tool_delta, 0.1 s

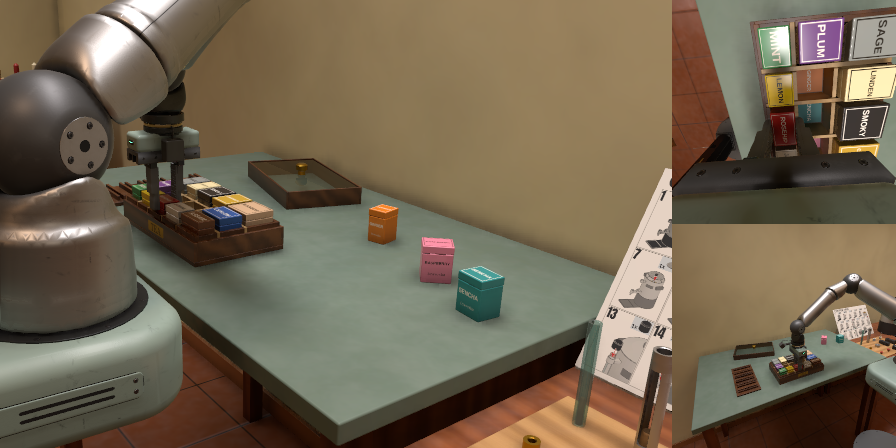R -277 344 1164, 0 100 0, 79 0 61, 29. Base. Camera 411, 1 31 95, 100 -4 0

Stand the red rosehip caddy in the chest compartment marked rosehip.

R500500500500500500515 B500500500
